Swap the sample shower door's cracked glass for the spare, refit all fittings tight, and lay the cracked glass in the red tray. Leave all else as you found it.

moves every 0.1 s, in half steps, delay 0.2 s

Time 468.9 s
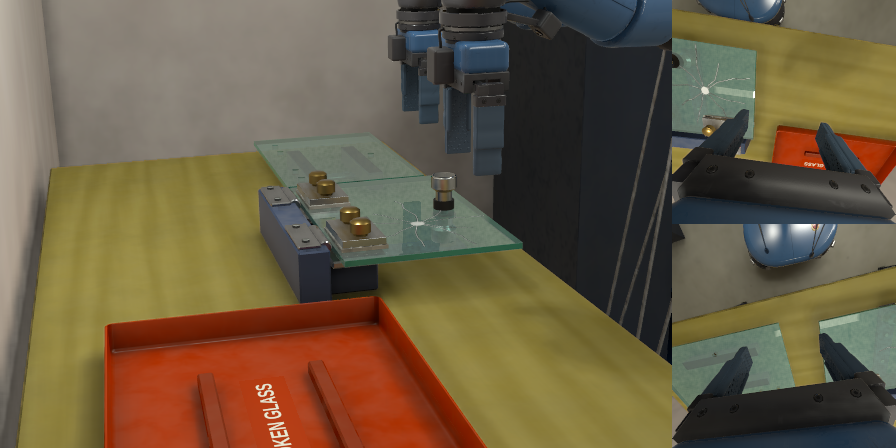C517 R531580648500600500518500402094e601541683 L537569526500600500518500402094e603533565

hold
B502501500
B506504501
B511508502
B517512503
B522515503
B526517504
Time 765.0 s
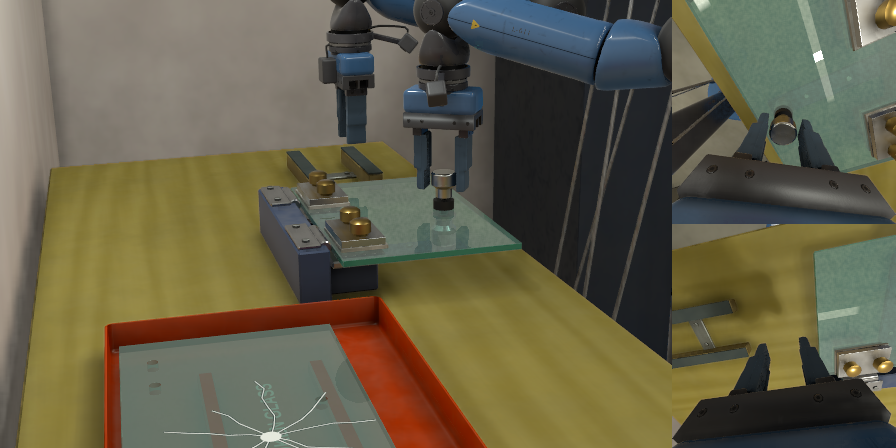C517 R505587639500600500524500403042e583543653 L535592587500600500404500526043e604543548

L500500500500392500500
L500500500500392500500
L500500500500392500500
L500500500500392500500
L500500500500392500500
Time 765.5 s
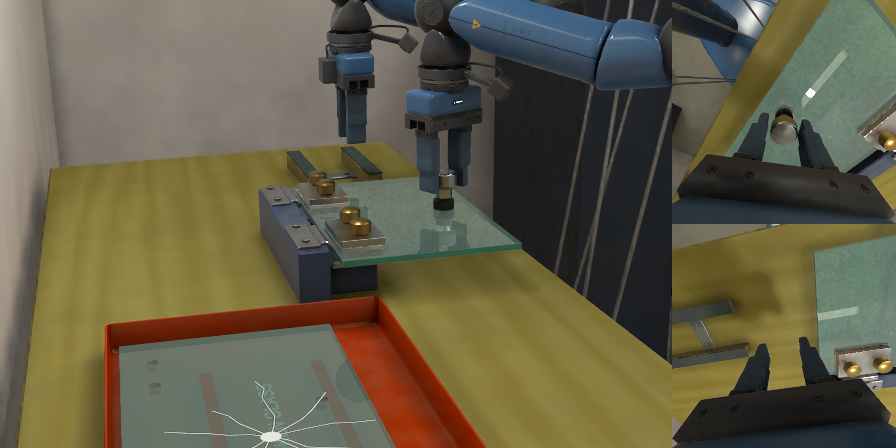C517 R505587639500600500524500403042e583543653 L535592587500600500429500429043e604543548

L500498500500392500500
L500498500500392500500
L500500500502392501500
L500500500502392501500
L500500500500390500500
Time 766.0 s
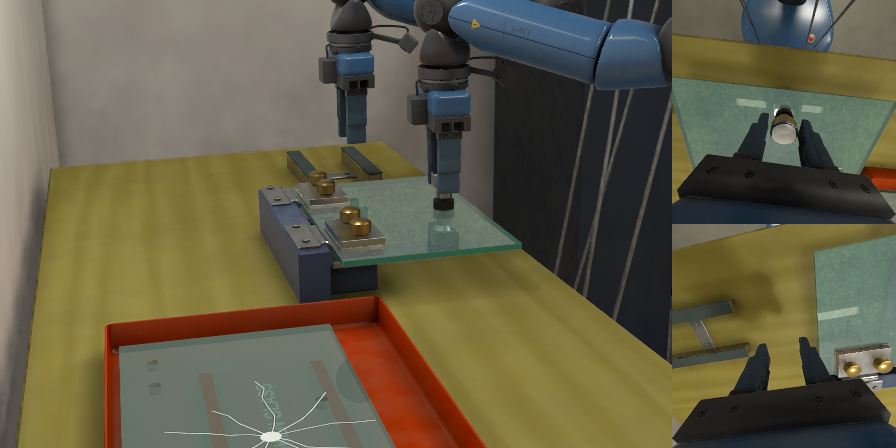C517 R505587639500600500524500403042e583543653 L535592587500600500525500403043e604543548

L500500500500392500500
L500500500500392500500
L500500500500392500500
L500498500500392500500
L502498501500392500500
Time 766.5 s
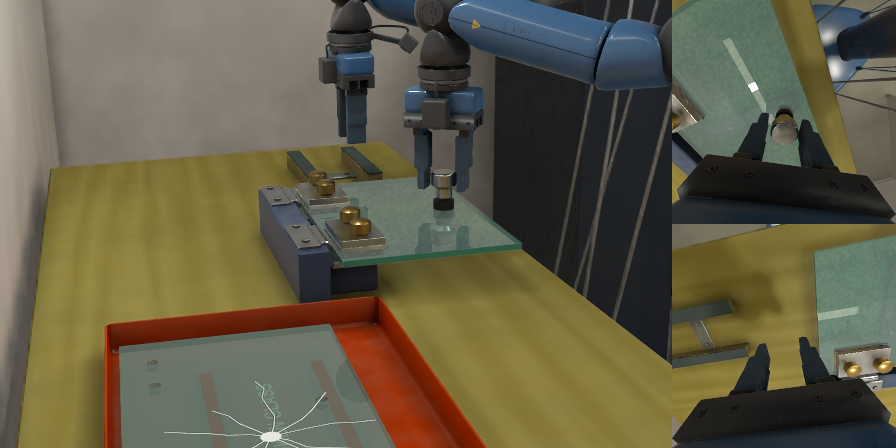C517 R505587639500600500524500403042e583543653 L535592587500600500599500484043e604543548

L502500501502392501500
L500500500502400501478
L500500500500438500500
L500500500
L500500500500498500500
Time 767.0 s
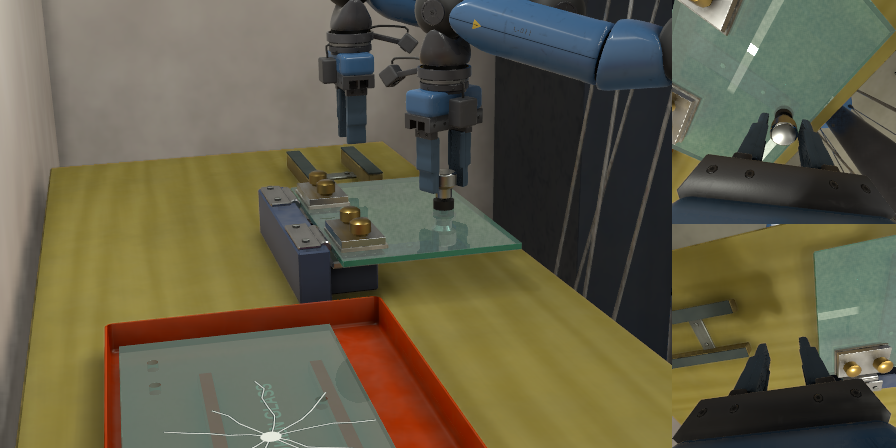C517 R505587639500600500524500403042e583543653 L535592587500600500573500568043e604543548

hold
hold
L500498500500500500500
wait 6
L500498500500546500500
L500498500500592500500
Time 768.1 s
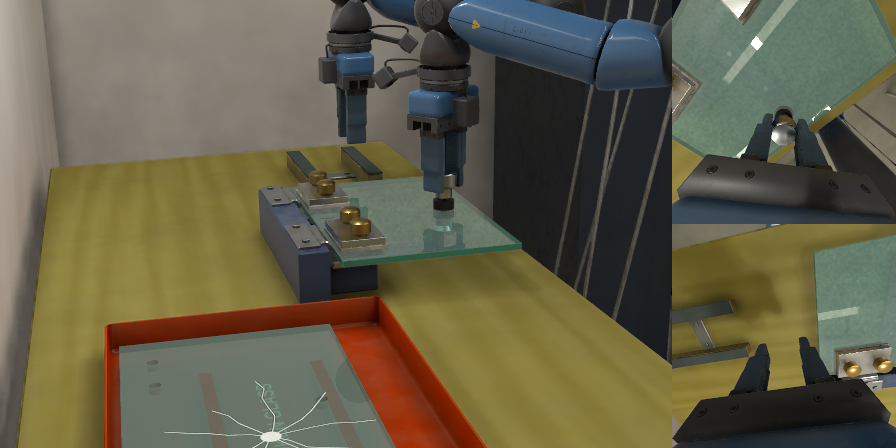C517 R505587639500600500524500403042e583543653 L535592587500600500566500575032e604543548

L500498500500606500500
L500498500500608500500
L500498500500608500500
L500498500500608500500
L498498499500610500500
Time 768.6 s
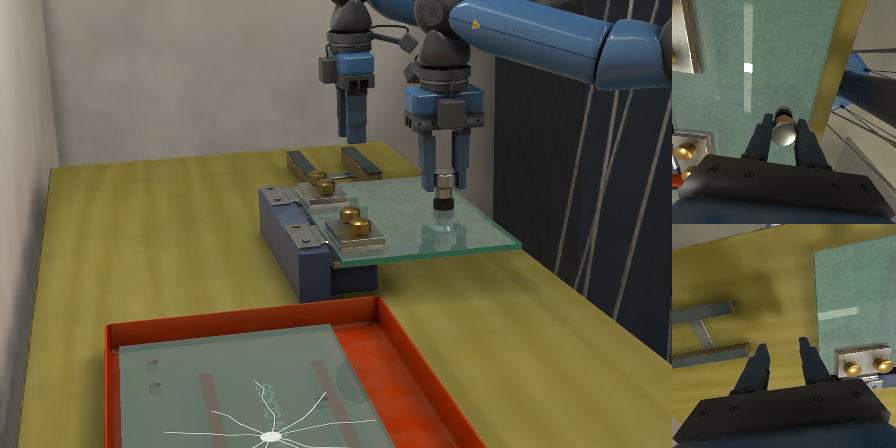C517 R505587639500600500524500403042e583543653 L535592587500600500600500508032e604543548

L498498499500608500500
L498498499500608500500
L498498499500608500500
R500500500 L498498499500608500500
L498498499500610500500
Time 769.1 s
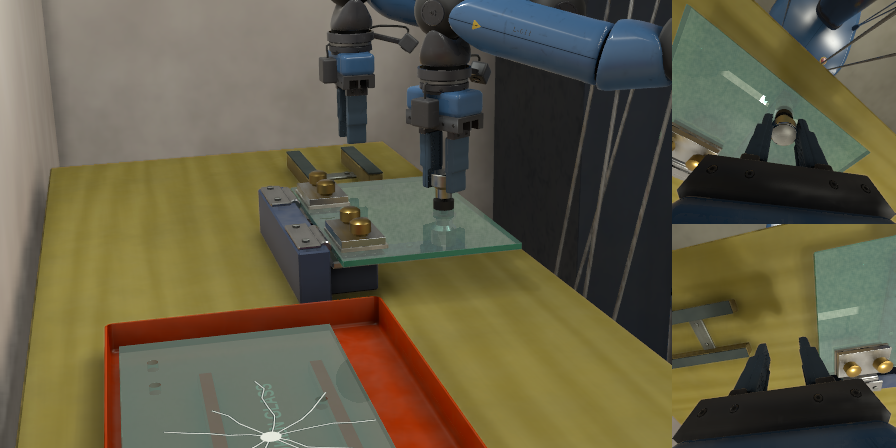C517 R505587639500600500524500403042e583543653 L535593587500600500557500418032e604543548

L498498499499608502500
L498498499499608502500
L500498500500610500500
L499498502500608500500
L499498502500608500500
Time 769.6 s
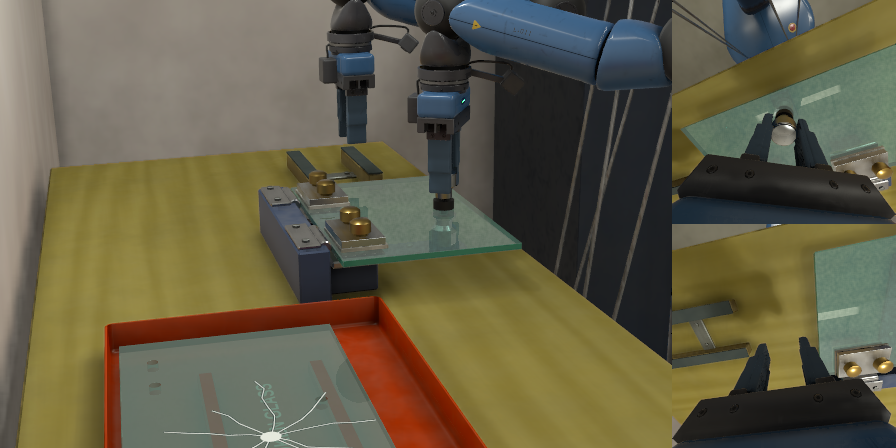C517 R505587639500600500524500403042e583543653 L535593587500600500457500410032e604543548

L499498502500608500500
L500498500500608500500
L500498500500610500500
L500498500500610500500
L500498500500608500500
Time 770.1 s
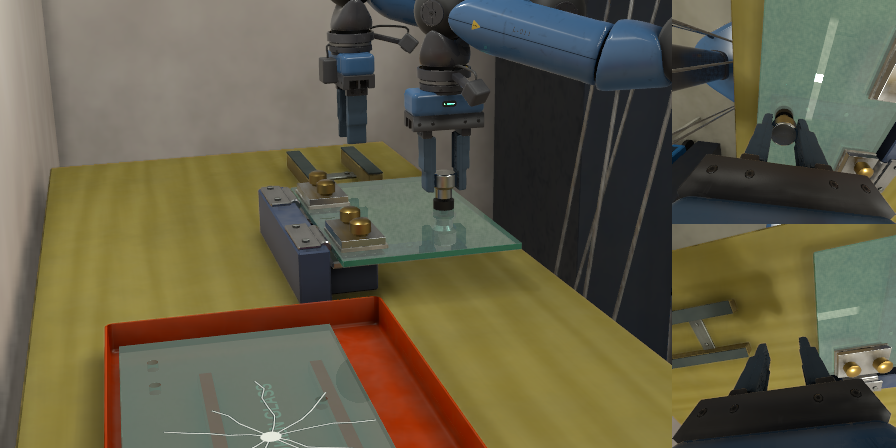C517 R505587639500600500524500403042e583543653 L535593587500600500400500491032e604543548

L500498500500608500500
L500496500500608500500
L500496500500608500500
L500496500500608500500
L500496500500608500500
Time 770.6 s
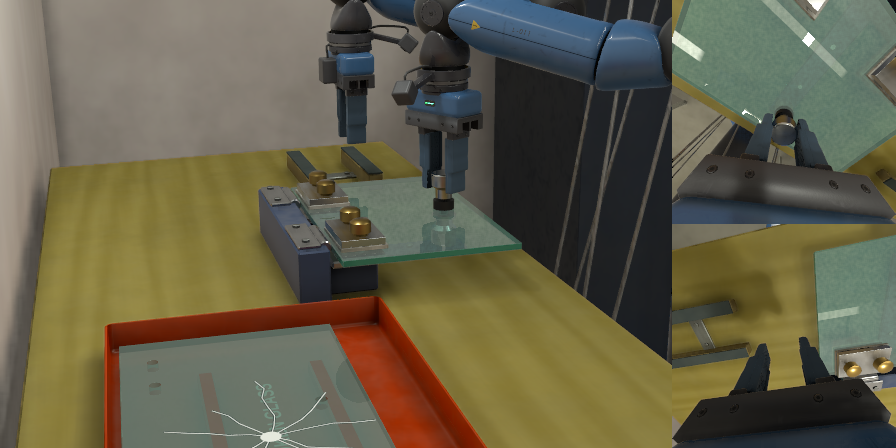C517 R505587639500600500524500403042e583543653 L535593587500600500443500582032e604543548

L500496500500602500510
L500496500500562500500
L500496500500520500500
hold
hold
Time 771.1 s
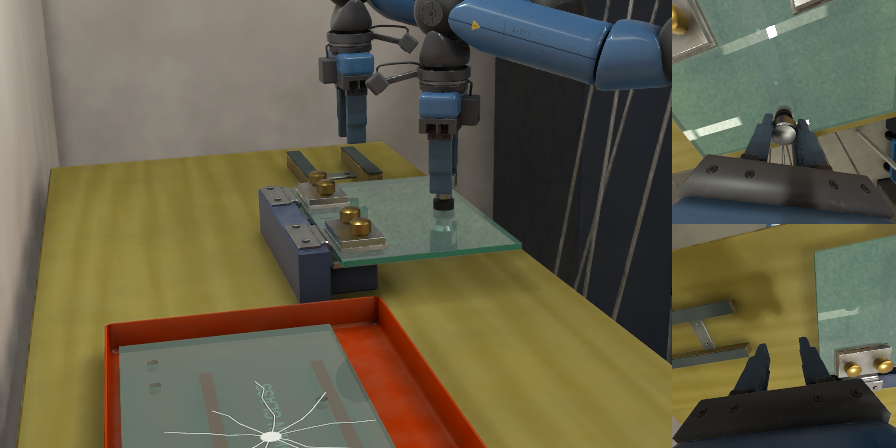C517 R505587639500600500524500403042e583543653 L535593587500600500528500596032e604543548

L501500498500500500500
L501502498500492500500
L502502501500454500500
L502500501500412500500
L500498500500394500500
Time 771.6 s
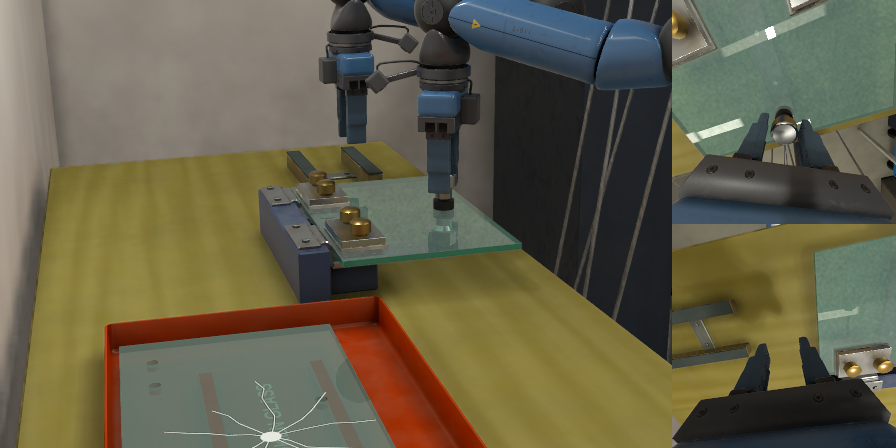C517 R505587639500600500524500403042e583543653 L535592587500600500527500596042e604543548

L500500500500392500500
L500500500500392500500
L500500500500392500500
L500498500500392500500
L500498500500392500500
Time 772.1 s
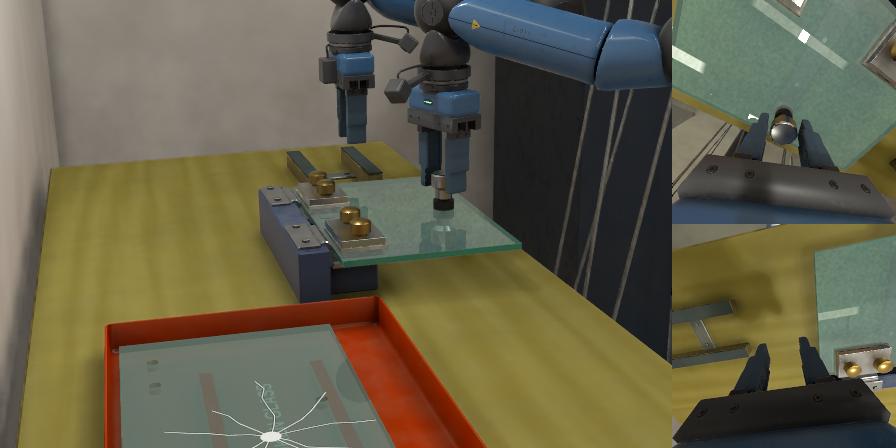C517 R505587639500600500524500403042e583543653 L535593587500600500437500578042e604543548

L500500500500392500500
L501500498500392500500
L501500498500392500500
L500500500500392500500
L500500500500392500500
